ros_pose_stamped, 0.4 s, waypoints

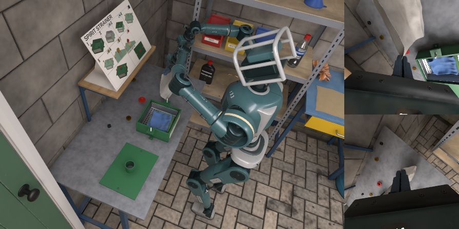R 585 -329 248, 42 5 -91, -48 -83 -27, 2. L 550 -101 234, 46 5 -89, -75 56 -35, 2. Base. Camera 40 942 1228, 25 -60 -76, -88 -47 9
right_pose: {position: {x: 0.5847, y: -0.3293, z: 0.2477}, orientation: {x: -0.937, y: 0.276, z: -0.197, w: 0.086}}
right_gripper: {position: 0.0016}
left_pose: {position: {x: 0.5502, y: -0.1013, z: 0.2341}, orientation: {x: -0.462, y: 0.855, z: -0.088, w: 0.219}}
left_gripper: {position: 0.0022}
base: {forward: 0.0000, left: 0.0000, turn_left: 0.000}

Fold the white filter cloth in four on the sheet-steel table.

right_pose: {position: {x: 0.6421, y: -0.3215, z: 0.1815}, orientation: {x: -0.933, y: 0.273, z: -0.214, w: 0.096}}
right_gripper: {position: 0.0003}
left_pose: {position: {x: 0.6070, y: -0.0956, z: 0.1676}, orientation: {x: -0.459, y: 0.848, z: -0.099, w: 0.245}}
left_gripper: {position: 0.0052}
